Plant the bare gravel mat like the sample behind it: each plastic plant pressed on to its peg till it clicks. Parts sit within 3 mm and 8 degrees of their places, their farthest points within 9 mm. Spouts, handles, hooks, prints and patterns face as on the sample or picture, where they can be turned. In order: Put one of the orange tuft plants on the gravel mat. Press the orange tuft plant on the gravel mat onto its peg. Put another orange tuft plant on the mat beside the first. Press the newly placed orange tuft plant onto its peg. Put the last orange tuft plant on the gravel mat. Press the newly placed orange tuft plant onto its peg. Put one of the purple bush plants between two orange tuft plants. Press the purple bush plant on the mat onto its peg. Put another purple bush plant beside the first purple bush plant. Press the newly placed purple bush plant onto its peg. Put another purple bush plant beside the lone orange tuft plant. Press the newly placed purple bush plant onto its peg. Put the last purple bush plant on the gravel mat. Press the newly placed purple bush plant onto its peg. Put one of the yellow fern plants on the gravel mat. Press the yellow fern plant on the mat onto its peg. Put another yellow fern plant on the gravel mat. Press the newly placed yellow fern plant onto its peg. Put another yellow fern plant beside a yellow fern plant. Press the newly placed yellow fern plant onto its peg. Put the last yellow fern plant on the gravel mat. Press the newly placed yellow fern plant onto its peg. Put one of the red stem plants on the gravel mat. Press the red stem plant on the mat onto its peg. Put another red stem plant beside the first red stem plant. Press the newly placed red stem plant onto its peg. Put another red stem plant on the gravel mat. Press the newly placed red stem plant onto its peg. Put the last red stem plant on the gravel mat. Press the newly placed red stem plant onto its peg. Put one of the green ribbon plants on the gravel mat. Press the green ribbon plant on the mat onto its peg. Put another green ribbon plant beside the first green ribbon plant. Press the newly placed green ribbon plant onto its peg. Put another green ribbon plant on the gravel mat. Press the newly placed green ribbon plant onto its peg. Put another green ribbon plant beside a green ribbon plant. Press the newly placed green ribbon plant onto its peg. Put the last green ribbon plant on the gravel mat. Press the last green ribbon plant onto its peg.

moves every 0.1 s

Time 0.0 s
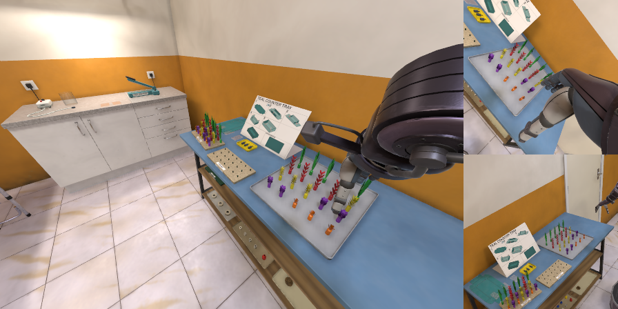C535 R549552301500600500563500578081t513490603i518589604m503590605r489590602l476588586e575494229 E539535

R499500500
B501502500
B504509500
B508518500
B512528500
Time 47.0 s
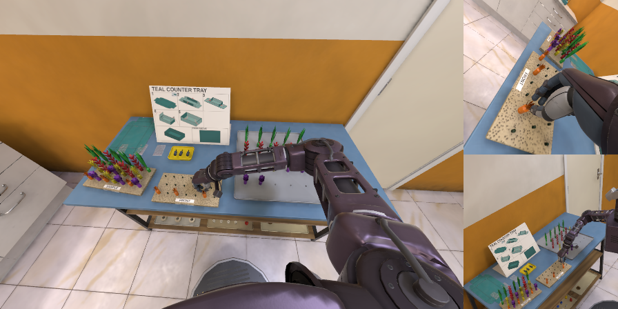C550 R470640326500600500403500525005t513530604i520547606m505548605r491534556l482532550e557579316 E488550

R500507499t501506498i499496498m500497498r500500498l500500499
R499510499t500501500i499499500m500499500r500500499
R499512499t501506499i500498500m500497500r500500499
R500513498t501509497i499498499m500496498r500500498l501500498
R502514499t501511496i500498499m500496498
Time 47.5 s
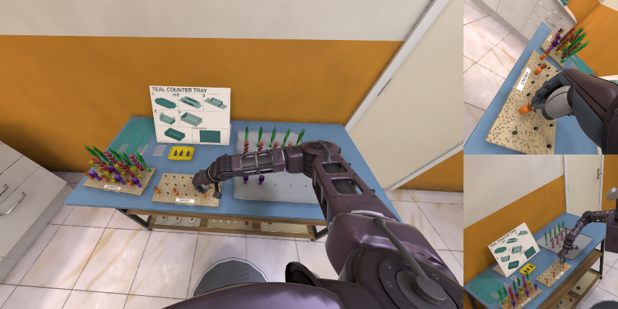C549 R470642326499600501403499524000t513533604i519542604m505544604r491534554l482532549e557580316 E488550

Rt500499501i501506502m501504502r500500501l500500501
Rt500498501m500504502
Rt500503499i500502501m500501501r500500501l500500501
Rt501504498r500500498l501501498
R501509499
R502502499r500500498
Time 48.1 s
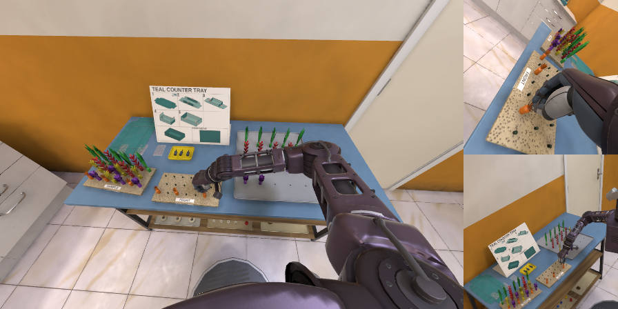C549 R470642326499600500403499524000t513534603i519543603m505543603r491534553l482533548e557580316 E488550

R503495500t501503499i501503501m500502500
R505487501t500495501i501508502m500507501r500500501l500500501
R512479505t500487502i501512501m500513501r500500502e512480503
R525476510t499484502i500513501m500514502e524475500
R539478516i500509500r500500502l500500501
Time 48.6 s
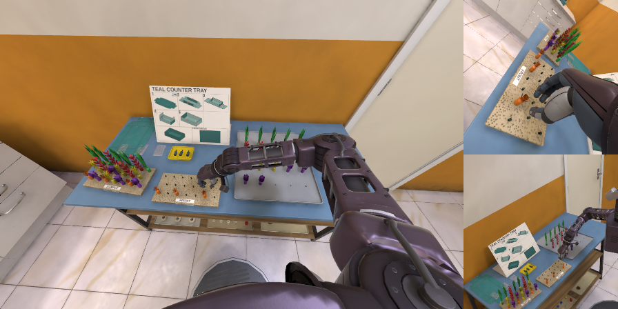C550 R477635329500600500403500525021t513523604i520557605m505557605r491534554l482533549e562574316 E488550

R549484520t500494500l500500501
R555490522
R556495522l500500501
R553500522
R548505520
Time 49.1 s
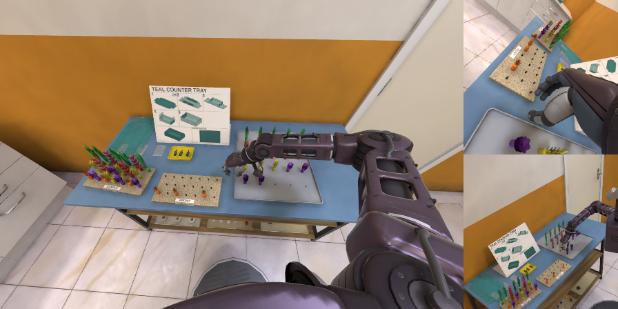C550 R503631339499600500403499525027t513520604i520559605m505559606r491534556l482533550e581566308 E488550

R539511516
R530515512
R519516508
R510514504e500504499
R503510501
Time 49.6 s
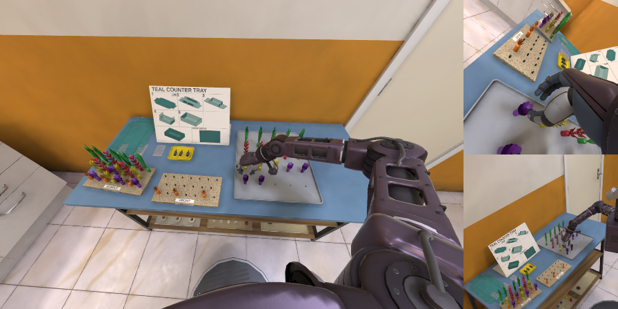C550 R514638344500600500403500525027t513519604i520559605m505559606r491534556l482533550e586568304 E488550

hold
hold
hold
R499507499
R500514499
R500517499
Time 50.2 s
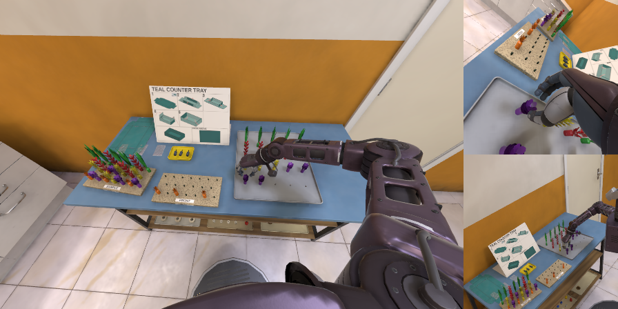C550 R515641344500600500403500524027t513519604i520559605m505559606r491534556l482533550e585569304 E488550

R500514499t500505500i500496500m500494499
R499511499
R499507499i500496500
Rt500504500i500496500m500495500
Rt500503500i500496500
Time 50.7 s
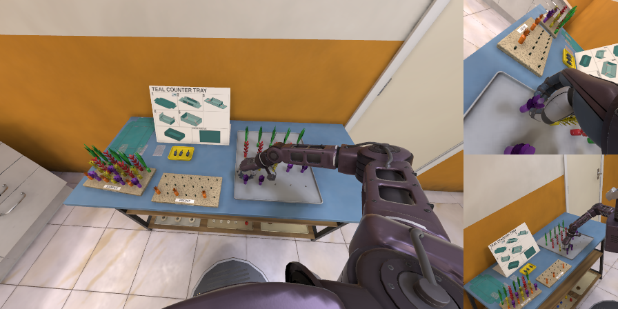C550 R515646344500600500403500525017t513524604i520555605m505553605r491534556l482533550e584572304 E488550

Rt500503500i500496500
R499498499t500504499i500499499m500499499
R499492499t501509497i499497499m500498498r500500498l501500498
R497484499t501514495i499495498m500496497
R489477497t501512496m500495498r500500497
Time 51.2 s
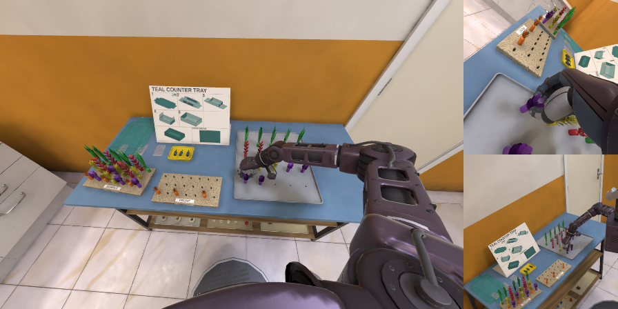C550 R515644344500600500403500525014t513527604i520554605m505552604r492534554l482533549e585570304 E488550

R478473496500499500500i499492498m500494498l501500498
R464473493r500500498e486487514
R453473492500498500500r500500498l500500498
R446477490i499493498r500500498l500500498
R444480490500498500500
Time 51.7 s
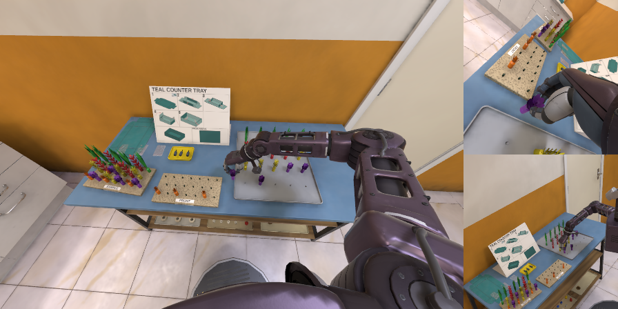C550 R497632341500600500403500523013t513527604i520553605m505551605r492534551l482533546e577566311 E488550

R444483489r500500498l500500498
R443485489500498500500e457497520
R443488489e455496518
R443489490501498500500r500501498l500501499
R442491489
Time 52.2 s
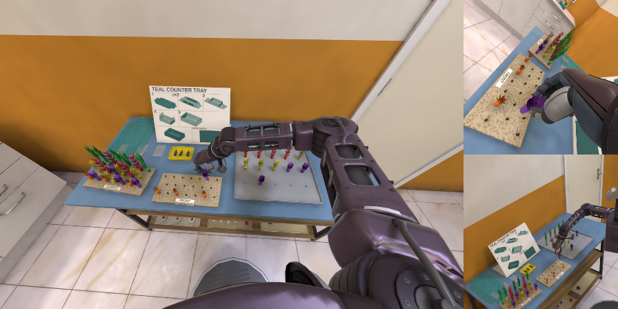C550 R470625337500600500402501520013t513527604i520553605m505551605r492534549l482533544e556564320 E488550

R441492489500498501500
R442495489
R442497489500498500500
R446501490e448502498
R451505490501498500500e451502495
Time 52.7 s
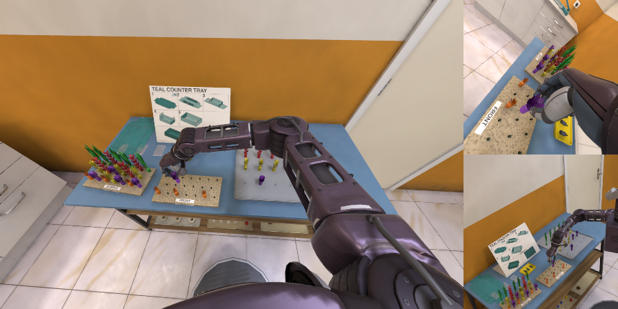C550 R443623332501600499401501517013t513527604i520553605m505551605r492535548l482534543e531566322 E488550

R460509492e461508492
R468513494e468511491
R481520496e479513492
R491526498
R498527499
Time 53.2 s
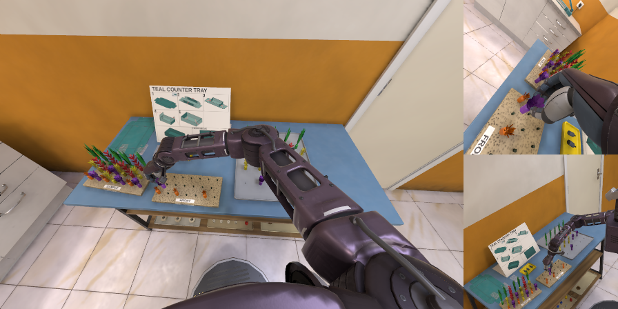C550 R429631330500600500401500516013t513527604i520553605m505551605r492535548l482534543e517571319 E488550

R500526499
R500521499
R500514499
R500506499
hold
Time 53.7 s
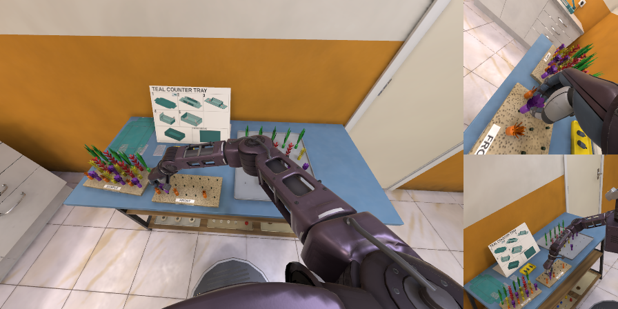C550 R429640330500600500401500516013t513527604i520553605m505551605r492535548l482534543e515576316 E488550

hold
R500500499
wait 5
R500501498
R499503498
R499506498
R499508498
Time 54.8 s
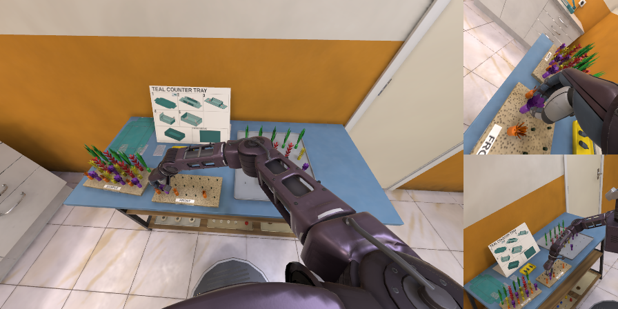C550 R429641330500600500401500516013t513527604i520553605m505551605r492535548l482534543e515577316 E488550

R500506499
R500503499
hold
hold
hold
R500501499t500505499i499496499m500498499
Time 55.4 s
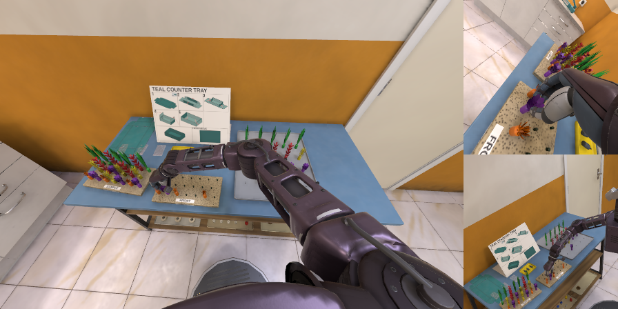C550 R429643330500600500401500516013t513527604i520553605m505551605r492535548l482534543e515578315 E488550

Rt501500500i500499500m500499500
R501501500t500498500i500502500m500502500
R501499500t500496500i500505500m500504500
R500496500t500496500i500505500m500505500
R500492499t500504501i500495500m500496501r500499508l500499507
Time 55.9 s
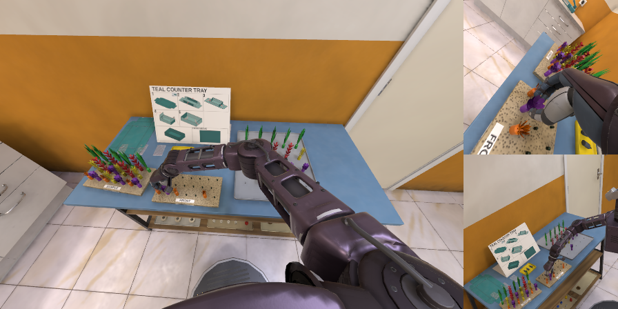C550 R429643330500600500401500516021t513522604i520557605m505555605r492535548l482534543e515578316 E488550

R500487498i500495500m500496501
R501485498t500505500i500494500
R501487498t500506500i500494500m500495500
Rt500504499i500498499m500498499
R500498499t500508497i499496498m500496498r500500498l501500499
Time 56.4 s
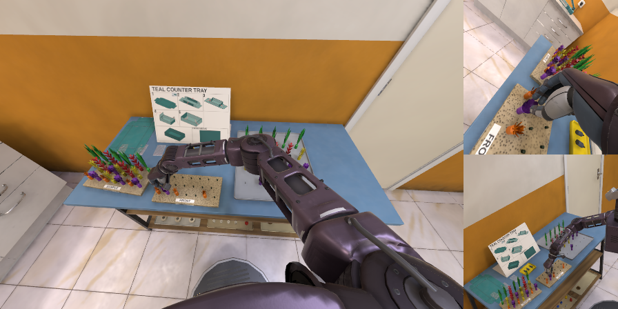C550 R430637329500600500401500516007t513529605i520549606m505549606r492534556l482533550e516576317 E488550

Rt500503499i500498499m500498499r500500499l501500500
R500502499t500506498i499496499m500496499r500500499l500500499
R500504499t501508497i499494499m500495498r500500498l500500498
R500507499t501509497m500495498
R499509499t499496501i501503501m500502501r500500501l500500501
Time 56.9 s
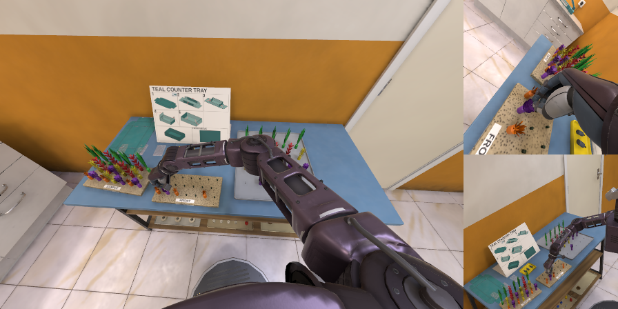C550 R430639330500600500401500516000t513537602i519545604m505544603r492534553l482533548e516576317 E488550

R499512499t500497501i500502500m500501501r500500501l501500500
R500514499t500496501i501503501m500502501r500500502l500500502
R501513499t500502500i500501502m500500501r500500499l500500499
R502513499t501505499i500501502m500500501r500500498l500500498
Rt501504499
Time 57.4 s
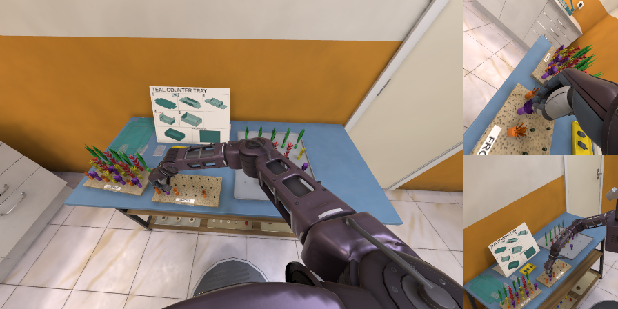C549 R429640330498600501401498516000t512533603i518542603m505543603r492534554l482533549e515578317 E488550

Rt501504499r500500498l500500498
Rr500501498
R502510500l500501498
R502503500e499495502
R503496500t501502499i501504501m500502500l500500499e502491504
R505489500t500495500i501509501m500508501r500500502l500500501e507490505
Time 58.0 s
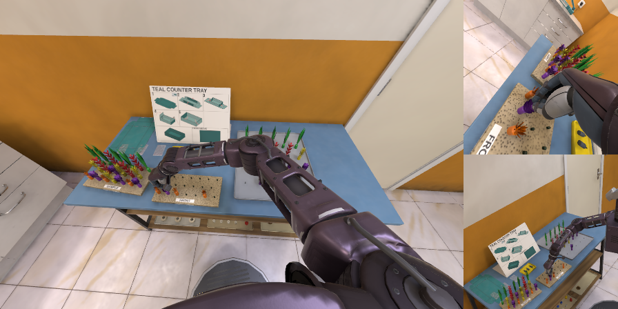C550 R430639330500600500401500516000t513535603i519544604m505544604r492534551l482534546e516576317 E488550

R513482501t500487501i501513501m500513501r500499504l500499503
R527478502t500485502i501513501m500514502
R541479504l501499503
R552482506m500505500r500500501
R557487507l500500501e556487506
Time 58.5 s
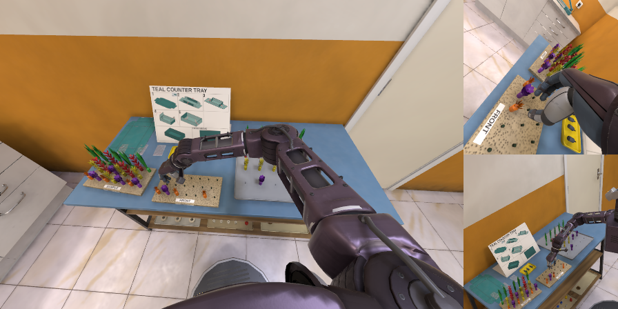C550 R444630331500600500401500516026t513520605i520559605m505559606r492533555l482533549e532571321 E488550

R559491507l500500501e557487502
R559494507e557489497
R559495507e554491493
R559497507e553491489
R559499507
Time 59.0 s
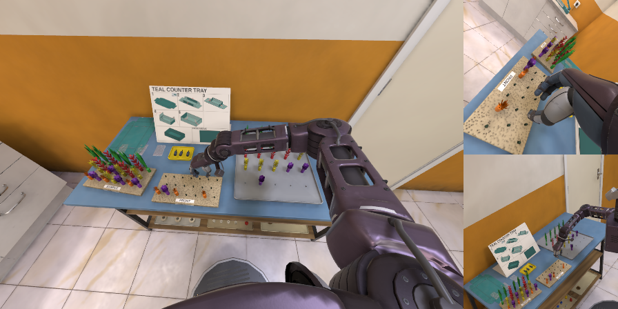C550 R473627335500600500401500516027t513519605i520559605m505560605r492534555l482533550e559565319 E488550

R559500507
R558500507
R558502506
R559505507
R558507507
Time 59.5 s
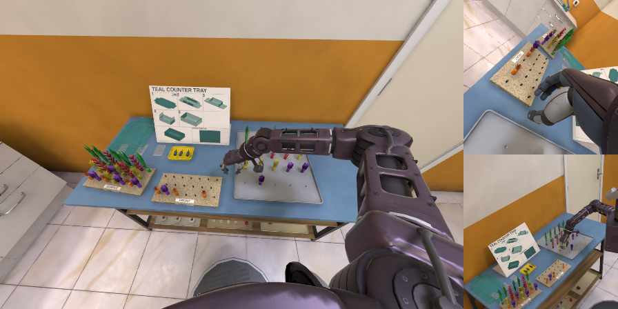C550 R502628339500600500401500516027t513519605i520559605m505560605r492534555l482533550e581564308 E488550

R557508507e532498474
R553510507e526498477
R548512506
R538514505
R529515504
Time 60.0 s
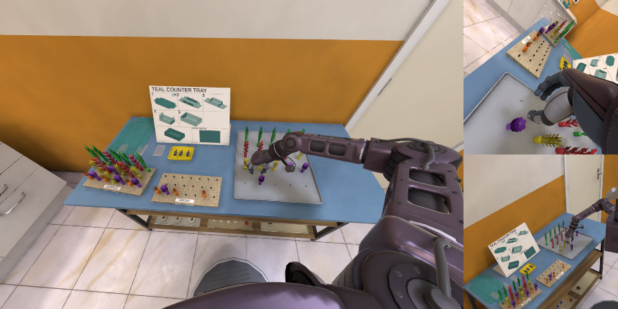C550 R527633342500600500401500516027t513519605i520559605m505560605r492534555l482533550e593564297 E488550

R518515502
R509513501
R503510499
hold
R499501499
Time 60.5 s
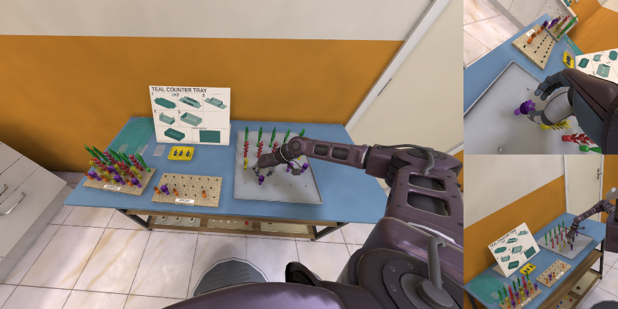C550 R532639342500600500401500516027t513519605i520559605m505560605r492534555l482533550e594566296 E488550

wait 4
R498499500
hold
hold
hold
R500507498
